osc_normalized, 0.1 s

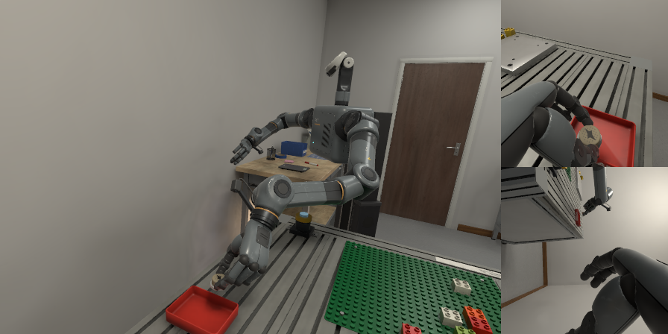R 516 -136 147, 73 14 -67, 2 97 23, 75, tips 16 1 123, 28 92 125, 6 92 124, -13 40 66. L 638 675 73, 59 -8 -80, 2 -99 12, 12, tips 17 -26 123, 25 -64 125, 6 -45 63, -14 -43 57. Base. Camera 692 1153 426, -19 -95 -23, -98 19 6

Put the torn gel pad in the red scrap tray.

[0.000, 0.000, 0.000, 0.000, 0.000, 0.000, -0.56, 0.000, 0.000, 0.000, 0.000, 0.000, 0.000, 0.000, 0.000, 0.000, 0.000, 0.000, 0.000, 0.056, 0.007, -0.020, 0.000, 0.000, 0.000, 1.00, 0.000, 0.000, 0.000, 0.000, 0.000, 0.000, 0.000, 0.000, 0.000, 0.000, 0.000, 0.000, 0.000, 0.000, 0.001]
